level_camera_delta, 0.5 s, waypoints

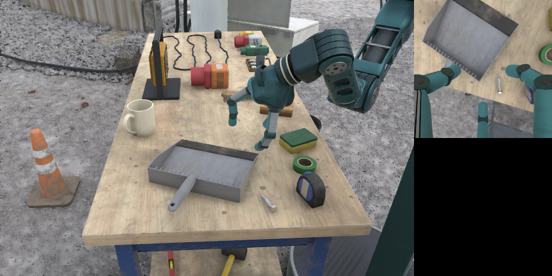R 100 419 680, -25 95 18, 91 29 -28, 80, tips 0 -48 153, 42 24 153, -42 24 152. Camera 598, -1 55 84, 100 1 0

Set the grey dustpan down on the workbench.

done
